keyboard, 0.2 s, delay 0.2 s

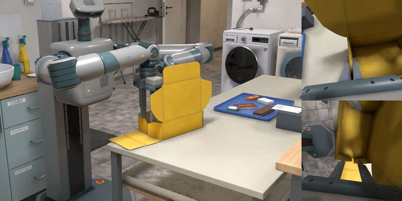R -12 490 1477, 0 100 1, 63 0 -77, 50. L 161 541 1627, 38 81 -44, -76 0 -65, 9. Base. Camera 570, 0 28 96, 100 0 0

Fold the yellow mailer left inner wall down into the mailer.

R> d14 r13 w7 i1 e7 x50 L> d1 f1 s2 z10
